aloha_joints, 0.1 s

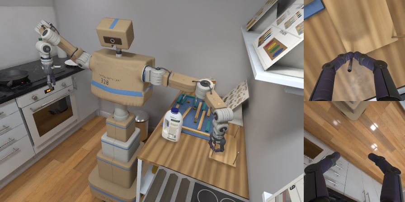R joints 156 44 -125 124 -78 43 124, 294 -311 331, 1 0 -100, 80 61 0, 62, tips 0 -40 146, 0 39 147. L joints 84 91 -102 61 -83 -4 -53, 121 726 73, -25 11 -96, 41 91 0, 0, tips 0 5 145, 0 -8 146. Torso joints 535. Base. Camera 1006 593 837, -82 -28 -50, -36 93 7
[1.466, 1.591, -1.775, 1.070, -1.455, -0.066, -0.929, 0.00, 0.000, 0.005, 0.145, 0.000, -0.008, 0.146, 2.715, 0.760, -2.181, 2.167, -1.364, 0.758, 2.158, 0.49, 0.000, -0.040, 0.146, 0.000, 0.039, 0.147, 0.535, 0.000, 0.000, 0.000]

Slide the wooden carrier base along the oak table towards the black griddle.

[1.461, 1.611, -1.777, 1.073, -1.439, -0.058, -0.928, 0.00, 0.000, 0.003, 0.144, 0.000, -0.004, 0.145, 2.716, 0.760, -2.181, 2.167, -1.363, 0.758, 2.158, 0.49, 0.000, -0.040, 0.146, 0.000, 0.039, 0.147, 0.535, 0.000, 0.000, 0.000]
